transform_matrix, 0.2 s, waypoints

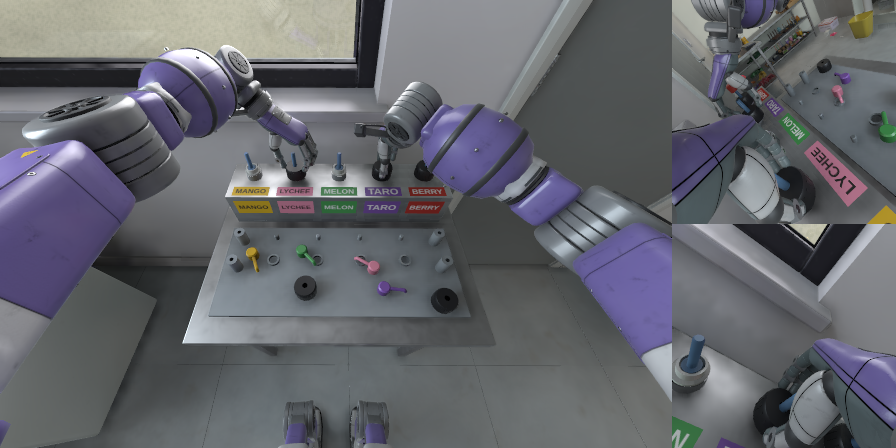R 621 -118 144, 0 0 -100, 99 -11 0, 47, tips 15 15 125, 21 78 126, 4 77 126, -13 78 121. L 618 105 148, 0 -1 -100, 17 98 -1, 40, tips 18 -19 124, 21 -74 126, 4 -75 125, -13 -71 122. Base. Head 0 55. Camera 156 0 547, 57 0 -82, 0 -100 0
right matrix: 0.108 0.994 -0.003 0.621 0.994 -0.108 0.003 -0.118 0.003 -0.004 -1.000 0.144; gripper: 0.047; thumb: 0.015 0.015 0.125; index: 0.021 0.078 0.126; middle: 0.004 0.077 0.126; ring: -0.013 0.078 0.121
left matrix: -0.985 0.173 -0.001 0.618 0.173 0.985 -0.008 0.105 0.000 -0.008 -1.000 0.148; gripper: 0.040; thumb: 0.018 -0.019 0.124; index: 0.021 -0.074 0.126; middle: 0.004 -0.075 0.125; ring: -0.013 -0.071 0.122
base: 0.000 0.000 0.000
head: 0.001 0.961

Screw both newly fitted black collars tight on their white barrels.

right matrix: 0.343 0.939 -0.002 0.622 0.939 -0.343 -0.002 -0.118 -0.003 -0.001 -1.000 0.144; gripper: 0.030; thumb: 0.015 0.018 0.124; index: 0.021 0.075 0.126; middle: 0.004 0.075 0.126; ring: -0.013 0.073 0.121
left matrix: -0.984 0.177 -0.002 0.619 0.177 0.984 0.000 0.105 0.002 0.000 -1.000 0.144; gripper: 0.025; thumb: 0.012 -0.025 0.124; index: 0.021 -0.071 0.125; middle: 0.005 -0.073 0.124
head: -0.001 0.960
